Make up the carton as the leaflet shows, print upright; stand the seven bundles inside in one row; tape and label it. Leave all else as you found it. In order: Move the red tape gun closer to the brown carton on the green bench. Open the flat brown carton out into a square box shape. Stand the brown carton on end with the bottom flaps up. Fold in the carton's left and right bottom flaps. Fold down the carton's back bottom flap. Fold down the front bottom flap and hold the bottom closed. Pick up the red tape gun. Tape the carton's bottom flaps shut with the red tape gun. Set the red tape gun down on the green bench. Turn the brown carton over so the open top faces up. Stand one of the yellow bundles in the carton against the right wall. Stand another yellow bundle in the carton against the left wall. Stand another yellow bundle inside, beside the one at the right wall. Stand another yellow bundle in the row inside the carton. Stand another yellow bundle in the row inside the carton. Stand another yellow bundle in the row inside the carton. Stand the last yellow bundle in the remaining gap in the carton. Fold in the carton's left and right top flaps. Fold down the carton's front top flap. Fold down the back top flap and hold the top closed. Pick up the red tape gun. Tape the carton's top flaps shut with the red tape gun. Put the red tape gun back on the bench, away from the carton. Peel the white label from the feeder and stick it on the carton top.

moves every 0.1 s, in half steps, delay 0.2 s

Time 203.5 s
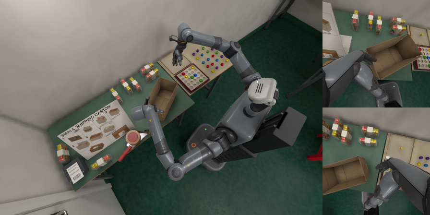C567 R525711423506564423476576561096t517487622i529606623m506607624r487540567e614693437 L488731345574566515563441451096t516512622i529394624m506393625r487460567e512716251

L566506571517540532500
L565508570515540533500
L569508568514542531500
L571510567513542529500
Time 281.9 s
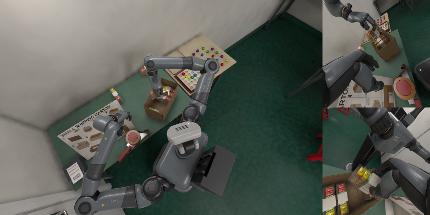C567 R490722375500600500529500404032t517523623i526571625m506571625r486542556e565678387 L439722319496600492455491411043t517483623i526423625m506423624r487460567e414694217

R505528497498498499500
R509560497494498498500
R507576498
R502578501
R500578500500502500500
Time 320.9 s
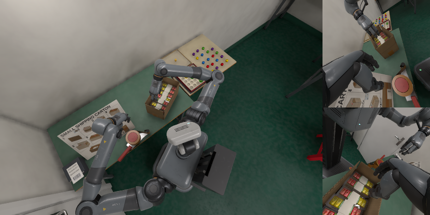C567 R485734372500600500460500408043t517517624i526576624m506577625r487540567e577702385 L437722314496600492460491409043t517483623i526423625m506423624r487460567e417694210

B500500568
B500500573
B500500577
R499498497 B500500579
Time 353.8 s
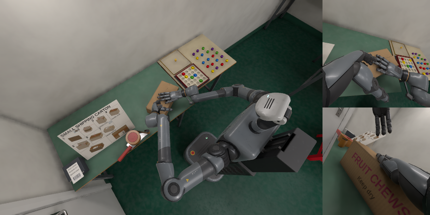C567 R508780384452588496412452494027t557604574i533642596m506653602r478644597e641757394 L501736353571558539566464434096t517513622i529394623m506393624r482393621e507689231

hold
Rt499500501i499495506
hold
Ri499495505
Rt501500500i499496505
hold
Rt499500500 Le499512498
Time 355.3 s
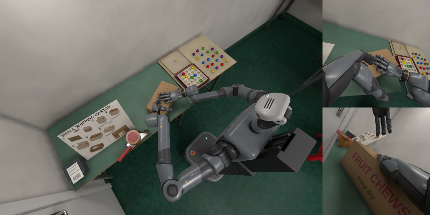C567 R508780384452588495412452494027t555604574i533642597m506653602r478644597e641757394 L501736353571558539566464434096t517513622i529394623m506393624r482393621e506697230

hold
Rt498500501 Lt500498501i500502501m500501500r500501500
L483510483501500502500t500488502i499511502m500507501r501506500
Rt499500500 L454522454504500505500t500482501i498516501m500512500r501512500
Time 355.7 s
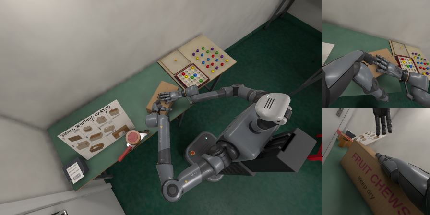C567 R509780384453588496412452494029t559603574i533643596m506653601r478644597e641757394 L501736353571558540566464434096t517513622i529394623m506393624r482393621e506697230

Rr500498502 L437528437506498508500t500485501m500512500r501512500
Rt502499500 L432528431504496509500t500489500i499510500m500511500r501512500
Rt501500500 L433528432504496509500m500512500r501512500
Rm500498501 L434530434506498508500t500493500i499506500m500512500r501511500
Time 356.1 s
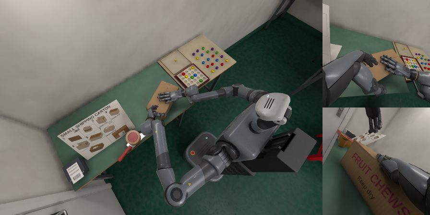C567 R508780384453588495412452494028t556604574i533643596m506653601r478644597e641757394 L491741343568560542568469434072t517496624i528410625m506405625r483405621e510692225

Rr500498503 L434530434506498508500m500505500r500505500
Rt503499500 L432530434504498509500i500503500m500504500r500503500
Rm500497503 L432530434504498509500t500498500m500501500
Rm500498502r500498502 L433530432504498509500t500491500i500505500m500504500
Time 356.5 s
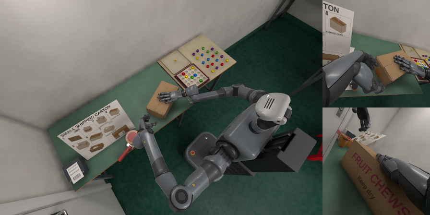C567 R509780384453588496412452494027t557604574i533643596m506653601r478644597e641757394 L478746330564562546571475434057t517490624i527416625m506416625r484416621e514684222

Rt503498501r500499501 L433530432504498509500t500498500i500502500m500501500r500501500
Rm500498502 L433530432506498508500t500502500
Rt502499501r500499502 L433530432506496508500i500499500
Ri499496504m500499502 L434530434503496508500i500499500
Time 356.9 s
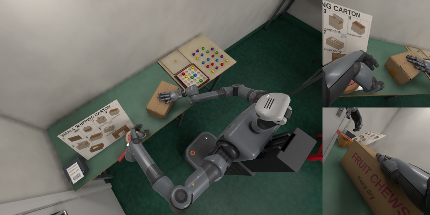C567 R509780384452588496412452494028t558603574i533643596m506652601r478644597e641757394 L461753314558565550574484435049t517484624i527419625m506418625r484417621e515684222

Rt502499500r500499501 L436530436503498508500e493566488
Rt503499500r500498502 L433530435506498508500e498588484
Rt502499500m500498503r500496504e497498502 L432532431504496509500e500594490
Rm500499502r500499501 L432530434504496509500e498594504
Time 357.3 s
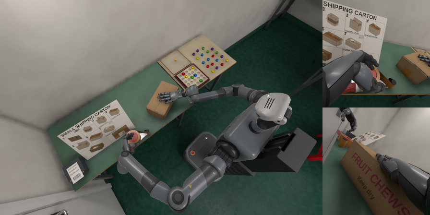C567 R509779384453588495412452494028t558603574i533642597m506652601r478644597e641756394 L447760299553566554577491436054t517488624i527419625m506418625r484418621e514694220

L443538445506498508500e491584519
Rt503499500m500499501 L460552465505498506500e493564525
Rm500500501 L478544484
L492520496
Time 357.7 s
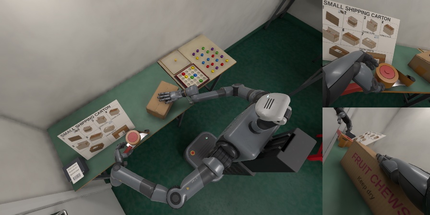C567 R508780384452588495412452494028t558603574i533642596m506653602r478644597e641757394 L434768286547566558578499438054t517489624i527418625m506418625r484418621e513714221

hold
hold
Rt502499499
hold
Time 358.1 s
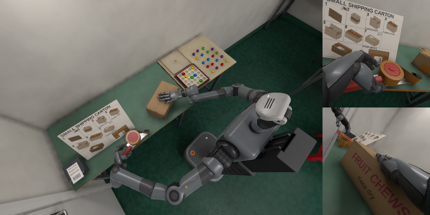C567 R509780384453588495412452494028t558603574i533643596m506653601r478645597e641756394 L432772285546567558579500438054t517489624i527418625m506418625r484418621e512719223

hold
Rt503499500i499496505 L497500502
Rt502499501r500498501
Rt505498500 L498502501
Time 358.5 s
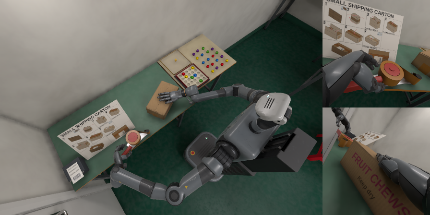C567 R508780384453588495412452494028t558603573i533643596m506653601r478645597e641756394 L432772285546567558579499438054t517489624i527418625m506418625r484418621e512719223

Rt503499501
Rr500497502
Rt503499500m500498501 L498506501501498502500
Rt501500500m500498500r500498502 L500524500501496502500
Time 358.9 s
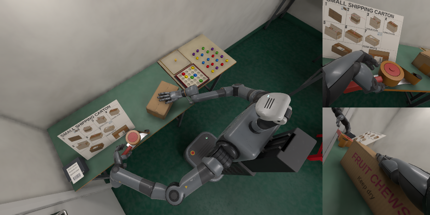C567 R508780384453588495412452494029t559603574i533643596m506653601r478644596e641756394 L432772285546567558579499438054t517489624i527418625m506418625r484418621e512719224

Ri499495505m500499500 L503540500500494500500
Rm500499501 L503540500
Rm500501499r500498503 L501532502
Rt500499501 L501528504
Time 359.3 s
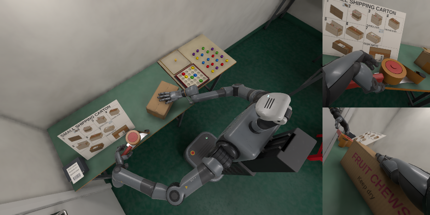C567 R509780384452588495412452494028t560603574i533643596m506653600r478644596e641756394 L433777285544567560581500441054t517489624i527418625m506418625r484418621e513721223

Rm500501500r500497504 L501526504
Rt499500501m500499501 L500516503
Rm500499502
Rr500498503
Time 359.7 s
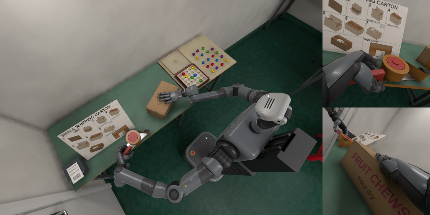C567 R508779384452588495412452494029t559603574i533642596m506654600r478644597e641756394 L433783285544567560581500441054t517489624i527418625m506418625r484418621e513725225

hold
Lt500497500i500503500m500504500r500503500
Rr500499502 Lt500495500i500505500m500505500r500505500
Lm500505500
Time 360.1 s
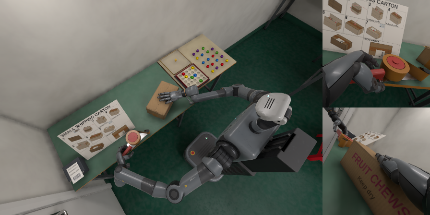C567 R509779384452588496412452494029t559603574i533642596m506653601r478644597e641756394 L433783285544567560581500441054t517488624i527419625m506418625r484418621e513725225

Rr500499501 Lt500495500i500505500m500505500r500505500
Rt499500500r500496505 Lt500496500i499505500m500505500r500505500
Rr501495506 Lt500496500i499506500m500505500r500505500
Rt498501500r500499501 Lt500496500i499506500m500505500r500505500
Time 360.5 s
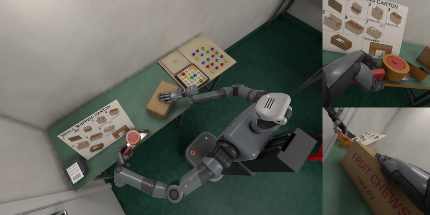C567 R509779384452588496412452494029t559603574i533642597m506653601r478644598e641757394 L433783285544567560581500441042t517483624i526424625m506424625r485423621e513725225

Rr500499500 Lt499496500i499506500m500505500r500505500
Lt499496500i500501500m500505500r500505500
Ri499496505r500499500 Lt500495500m500506500r500505500
Rt499500500r500500499 Lt500495500m500506500r500505500
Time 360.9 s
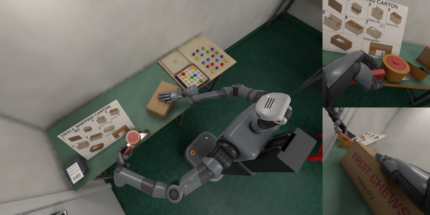C567 R509779384452588496413452493028t559603574i533642597m506653601r478644598e641757394 L433783285544567560581500441032t517479624i526431625m506430625r485430621e513725225

Rr500500499 Lt500495500m500500499r500505500
Rt499500500i499496504r500500499 Lt500495500r500505500
Rt499500500i500497504r500500498 Lt500495500m500498500r500505500
Rt498501500r500500498 Lt500495500r500503500
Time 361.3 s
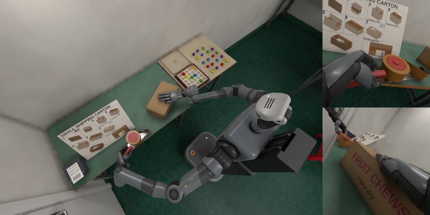C567 R509779384452588496413452493028t558603574i533642597m506653601r478644598e641757394 L433783285544567560581500441025t517473624i526430625m506434624r486435621e513725225

Rt498501500r500499498 Lt501491498i499506499m500502500r500501499
Rt500501500i499494506r500500497 Lt502478492i499514496m500506498r500501499
Ri499493507r500498500 Lt504466484i498520493m500510496r500503499
Ri499494506r500499498 Lt504467484i499517494m500509496r501507498
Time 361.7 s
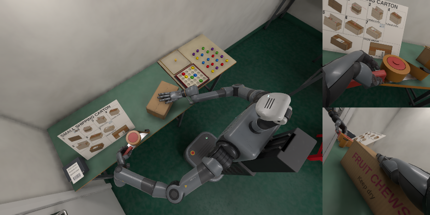C567 R509780384452588496412452493028t557604574i533643597m506653601r478644597e641757394 L433783285544567560581500441021t517470624i525433625m506433625r486436621e513725225

R501516504t499500501i500497503r500499502 Lt505467484i498519493m500511496
Rt500499501r500500501 Lt505468485
Rr500500501
hold
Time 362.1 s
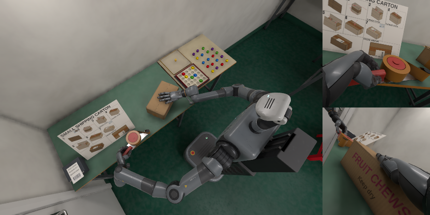C567 R509780383453588496412452494028t558603574i533643596m506653601r478644596e641756394 L433783285544567560580500441016t517467623i525435624m506435624r486435621e513725225

Rm500499501r500499501
Rt499500500
Ri499496504 L500490503
Rt501500500r500499502 L502472506
L505456511
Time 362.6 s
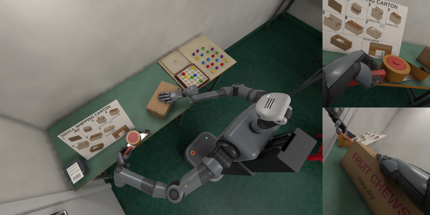C567 R509780383453588495412452493029t557603574i533643596m506653601r478644596e641756394 L433783285544567560580500441016t517467623i525435624m506435624r486435621e513725225

Rm500499501 L507452512e503462480
Rr500499502 L505462511
Ri499496505
Rm500498502r500499503
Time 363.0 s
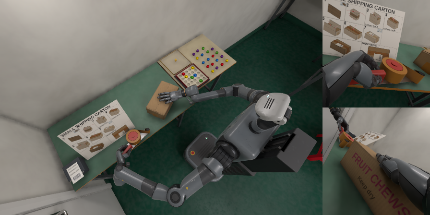C567 R509780384452588495412452493028t558603574i533643596m506653601r478644596e641756394 L434775287544567560581500441016t518467623i525434624m506436624r486438621e514719221

Rr500499502 L498498501
Ri499495505
Rt499500500r500501500
Rr500499501 L498498501503500498500
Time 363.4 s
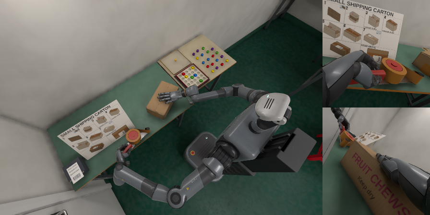C567 R508780384452588496412452493028t558603574i533643596m506653601r478645597e641757394 L435773287544568559581500441016t518467623i525434624m506436624r486438621e514717220

hold
Ri499495506 L501498502
Rt499500501m500498502
Rt500500501r500499501
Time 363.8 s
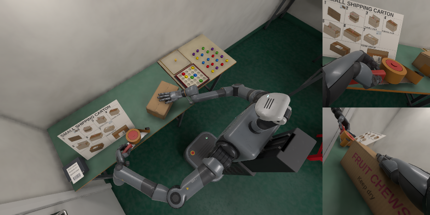C567 R508780384452588496412452493028t557603574i533642596m506653601r478644597e641757394 L434773288544567560581500441016t518467623i525434624m506436624r486438621e514717221

Rt499500501m500498502r500500499 L498498501t502468485m500509497
Rt499500500i499496504m500499501 Lt504468485m500508501r501510498
Rt499500500 Lm500514493r501514494
hold
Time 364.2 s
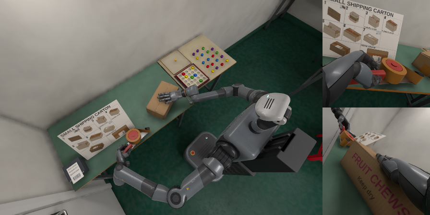C567 R508779384452588496413452493027t558603574i533642597m506652602r478644598e641757394 L435773288544567560581500441016t518467623i525434624m506436624r486438621e514717220

Lm500513492r501511495
Rt499501500r500501498 Lt501467485m500511494r501507497
Rr500501498 Lm500510495r500506497
Rt499500500i500497504r500501497
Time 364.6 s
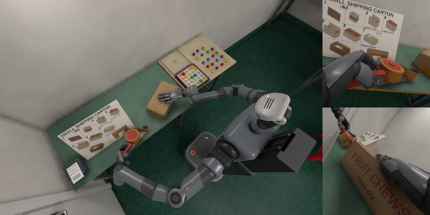C567 R508779384452588496412452493027t557603574i533642597m506652602r478644598e641757394 L435773288544567560581500441015t520468623i525434624m506438623r487443619e514717220

Rt499500500r500500497
Rt500499500m500499502r500501497
Rt501500500i500497503m500499502r500501496
Rt499500500i500498503m500498503r500501498
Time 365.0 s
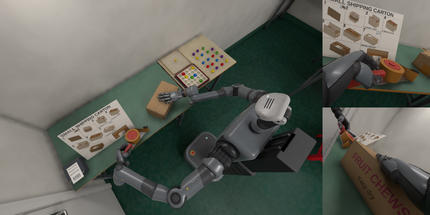C567 R508780384452588496412452493027t556604574i533643597m506652601r478645597e641757394 L435773288544567560581500441016t520468623i525434624m506438623r486443619e514717220

Rt499501500m500499502r500500501
Rt501500500i500497503
Ri499495505r500499503 L498494501
Rt501499500m500496505 L498464501
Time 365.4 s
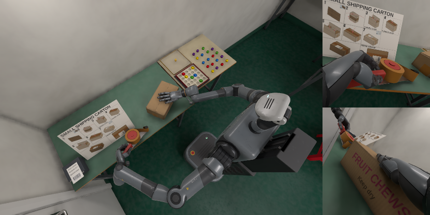C567 R509780383453588496412452493028t556604574i533644596m506653601r478645594e641757394 L435773288544567560581500441016t520468623i525434624m506438623r486443619e514717220

Rt502499500i499496504m500495505 L500432503
Rt501499501m500495505 L501442502
hold
Ri499496504m500499501
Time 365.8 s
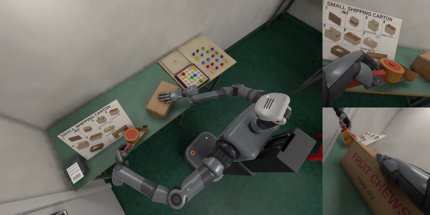C567 R508780384452588496412452493028t557604574i533643596m506653602r478645596e641757394 L434766288544567560581500441016t520468623i525434624m506438623r486443619e514713219

L498500501
Ri499496505r500501499 L498498501
Rm500499501 Le506518498
Ri499495505r500499501 Le510538497
